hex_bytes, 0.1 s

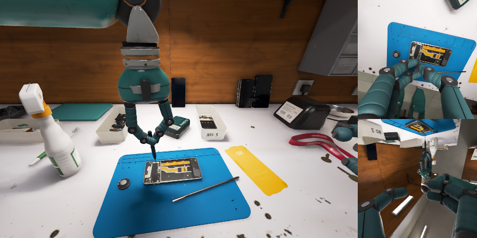R 220 115 142, -87 0 49, -49 1 -87, 33, tips 0 -26 130, 12 25 131, -12 24 131. L -61 175 238, 0 100 0, 96 0 27, 0, tips 0 9 145, 12 -7 147, -12 3 144. Base. Head -1 29. Camera 1047, 0 48 88, 100 0 0

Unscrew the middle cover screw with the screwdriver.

800800800800800800BBA8008008008008008008008008008137F58007FF808AAEFFF800800800800800800800800800800800800800800
